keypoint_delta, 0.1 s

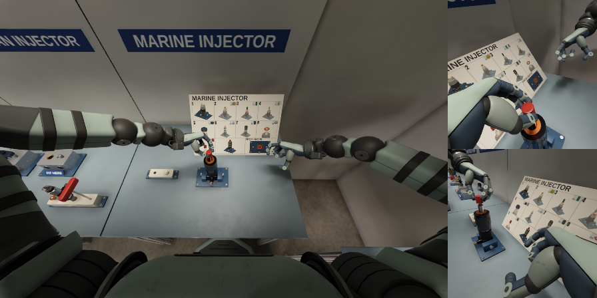R 182 496 298, -60 73 -34, -49 0 87, 35, tips 13 7 93, 13 71 93, 5 37 62, -8 34 55. L -56 464 315, 52 80 -29, -51 2 -86, 14, tips 14 -25 104, 21 -51 105, 5 -53 105, -9 -36 47. Base. Head 0 54. Camera 676, 0 82 58, 100 0 0

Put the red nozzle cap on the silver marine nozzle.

R500500500502500496498500504t500500500i500500500m500500500r500500500 L501507499505501514491502490t501483494i498508497m499510496r500500500 B500500500
